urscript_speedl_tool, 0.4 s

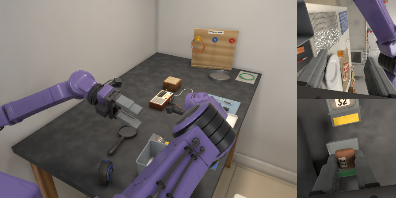R 121 625 663, -18 98 10, 45 0 89, 30. L -35 406 553, 85 25 -47, 7 -93 -36, 64. Camera 655, 0 53 85, 100 0 0

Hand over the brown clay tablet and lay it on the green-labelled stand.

speedl(in_tool([-0.002, 0.001, -0.004, 0.00, 0.00, 0.00]), a=5) # right
rq_move(133) # right
speedl(in_tool([0.000, 0.000, 0.000, 0.00, 0.00, 0.00]), a=5) # left
rq_move(82) # left
